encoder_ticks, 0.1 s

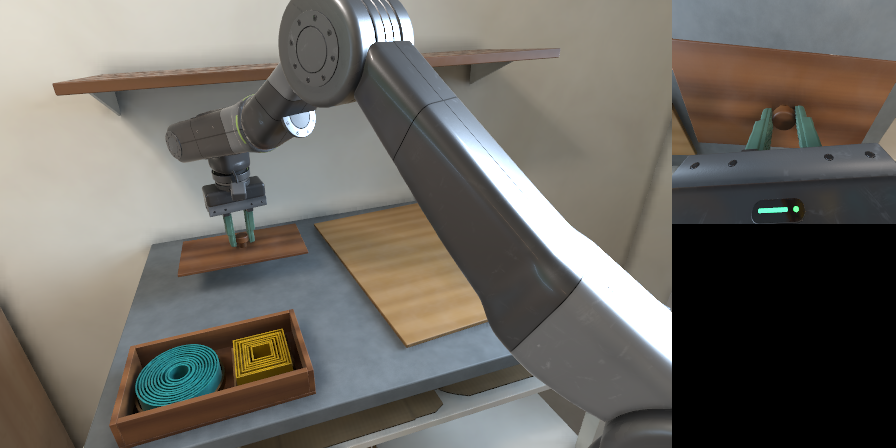R joints -33 57 46 -2 72 23, 686 314 90, 10 2 -99, -18 98 0, 27. Torso joints 437. Base. Camera -43 304 437, 88 -23 -42, -28 -96 -5
1676,2692,2568,2020,2870,2311,27,437,0,0,2048

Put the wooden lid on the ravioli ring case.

1638,2630,2688,2018,2820,2347,0,437,0,0,2048
